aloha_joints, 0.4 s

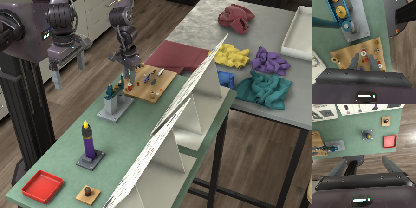R joints 164 36 -146 100 -85 51 128, 442 -289 328, 0 0 -100, 0 -100 0, 110. L joints 121 22 -126 112 -59 19 64, 432 90 72, -1 1 -100, -93 37 1, 30. Torso joints 750. Base. Camera 1134 -1083 1047, -34 69 -63, 90 44 0
[2.119, 0.391, -2.199, 1.950, -1.026, 0.329, 1.114, 0.28, 2.857, 0.624, -2.541, 1.753, -1.475, 0.896, 2.237, 1.00, 0.750, 0.000, 0.000, 0.000]

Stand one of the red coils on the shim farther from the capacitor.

[2.078, 0.379, -2.213, 1.936, -1.008, 0.291, 1.112, 0.28, 2.855, 0.622, -2.541, 1.751, -1.475, 0.896, 2.237, 1.00, 0.750, 0.000, 0.000, 0.000]
